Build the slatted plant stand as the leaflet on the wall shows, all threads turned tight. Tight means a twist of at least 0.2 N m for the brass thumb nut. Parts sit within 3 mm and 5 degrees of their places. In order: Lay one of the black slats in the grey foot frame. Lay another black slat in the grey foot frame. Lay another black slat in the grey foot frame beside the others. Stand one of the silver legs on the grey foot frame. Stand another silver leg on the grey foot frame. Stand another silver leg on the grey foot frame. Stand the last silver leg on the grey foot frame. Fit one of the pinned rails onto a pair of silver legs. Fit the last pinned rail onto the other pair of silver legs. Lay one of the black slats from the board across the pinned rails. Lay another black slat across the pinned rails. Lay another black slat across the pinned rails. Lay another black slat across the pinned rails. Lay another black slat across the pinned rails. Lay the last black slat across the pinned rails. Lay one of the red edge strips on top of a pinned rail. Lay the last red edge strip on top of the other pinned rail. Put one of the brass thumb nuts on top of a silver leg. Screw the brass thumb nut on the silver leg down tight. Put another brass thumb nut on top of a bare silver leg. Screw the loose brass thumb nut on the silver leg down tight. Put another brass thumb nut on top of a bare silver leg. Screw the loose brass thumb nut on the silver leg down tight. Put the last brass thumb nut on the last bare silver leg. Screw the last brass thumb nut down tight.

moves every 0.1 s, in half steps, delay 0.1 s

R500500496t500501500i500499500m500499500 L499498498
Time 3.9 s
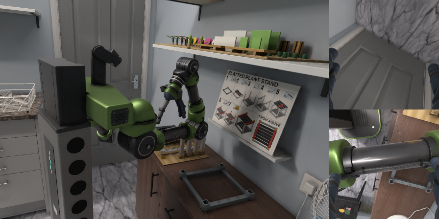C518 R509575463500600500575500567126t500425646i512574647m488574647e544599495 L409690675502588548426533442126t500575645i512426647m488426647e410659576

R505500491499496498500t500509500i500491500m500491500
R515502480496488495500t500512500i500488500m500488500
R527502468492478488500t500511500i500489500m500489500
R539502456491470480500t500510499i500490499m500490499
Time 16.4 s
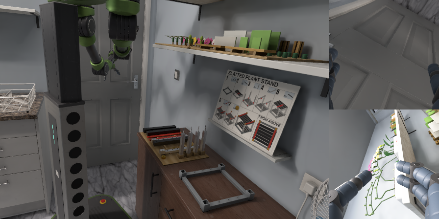C518 R446435607563474426547588509035t500473646i512526646m488526646e432516580 L381585738502588548426533442126t500575645i512426647m488426647e383554638

hold
hold
hold
hold
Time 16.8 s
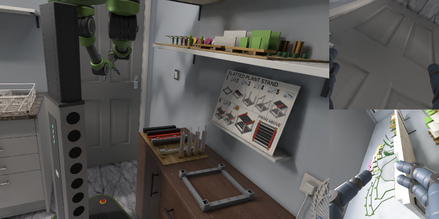C518 R446435606563475426546588509035t500473646i512526646m488526646e432516580 L381585737502588548426533442126t500575645i512426647m488426647e383554638

R506506517490496498500
R513512538480490494500
R525524565466484493500
R537534586456478491500
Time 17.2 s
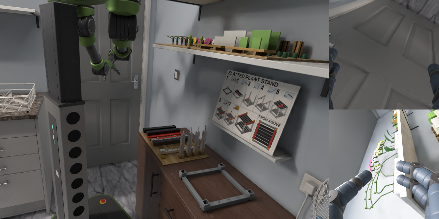C518 R448436611564468430548588504035t500473646i512526646m488526646e433518580 L381585737502588548426533442126t500575645i512426647m488426647e383554638

R553552608447472494500
R569568622438468495500
R584588631436462499500
R597604631435460501500
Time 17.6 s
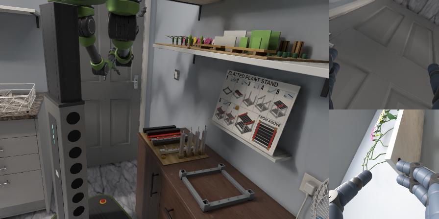C518 R457445630572447455552584485035t500473646i512526646m488526646e436526577 L381585737502588548426533442126t500575645i512426647m488426647e383554638

R607618625435458508500
R614626615435458512500
R617634603435458516500
R618642591436460518500
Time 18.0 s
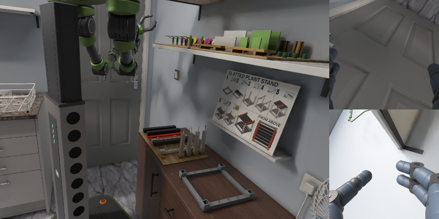C518 R478468656581442501555576464035t500473646i512526646m488526646e446543567 L381585737502588548426533442126t500575645i512426647m488426647e383554638

R613652580432464520500
R608660572430466519500
R595670560423468515500
R585676547423472513500
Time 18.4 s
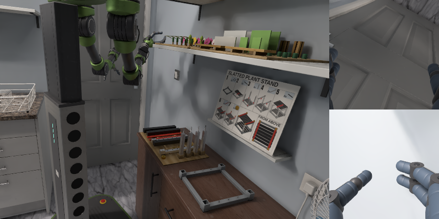C518 R495491669583456534555566449035t500473646i512526646m488526646e452551559 L381585737502588548426533442126t500575645i512426647m488426647e383554638

R572674529424476511500
R562668511427478509500
R554664489431478507500
R549664469432480511500
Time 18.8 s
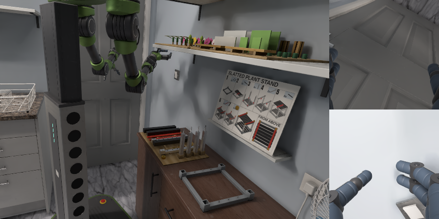C518 R508522675578483560561542433035t500473646i512526646m488526646e458560549 L381585737502588548426533442126t500575645i512426647m488426647e383554638

R547668443434482515500
R547670419436484518500
R543670397440486523500
R541662378444488528500
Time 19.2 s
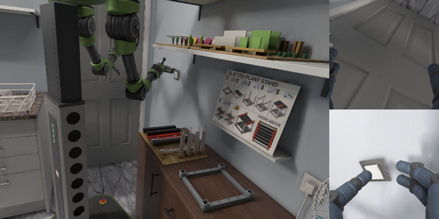C518 R517556664570518569566518427035t500473646i512526646m488526646e462569532 L381585737502588548426533442126t500575645i512426647m488426647e383554638

R537656364447492533500
R537648355451496538500
R538644351453500541500
R541640349455504545500
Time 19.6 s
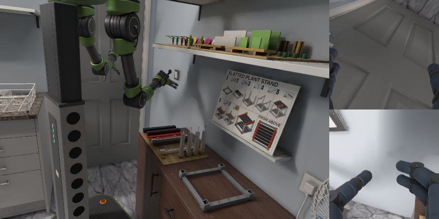C518 R522580643562548563567511426035t500473646i512526646m488526646e462573521 L381585737502588548426533442126t500575645i512426647m488426647e383554638

R543638348454508548500
R546634345454512549500
R544632341453516552500
R544626337454518554500
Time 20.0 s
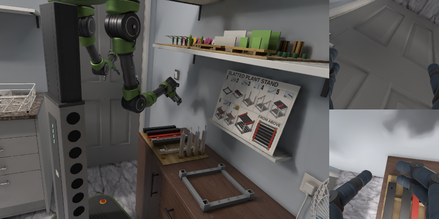C518 R530608613544580540559508420035t500473646i512526646m488526646e462576510 L381585737502588548426533442126t500575645i512426647m488426647e383554638

R540618337456520553500
R532608338460522551500
R523594349464520547500
R515578364469518543500
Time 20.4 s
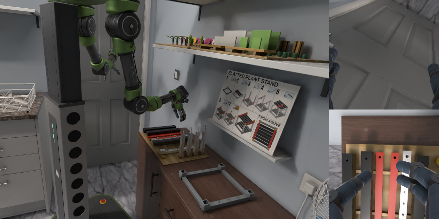C518 R535628585519597515547504412035t500473646i512526646m488526646e466576507 L381585737502588548426533442126t500575645i512426647m488426647e383554638

R509562386474514534500
R502546409479512527500
R500530436486508517500
R499514463
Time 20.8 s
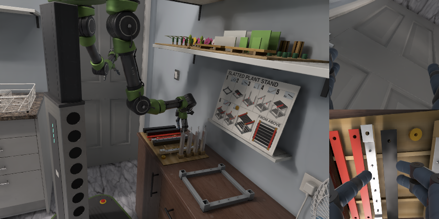C518 R536636569503600502540501409035t500473646i512526646m488526646e468575506 L381585737502588548426533442126t500575645i512426647m488426647e383554638

R500504485497502503500
hold
R499500498
hold
hold
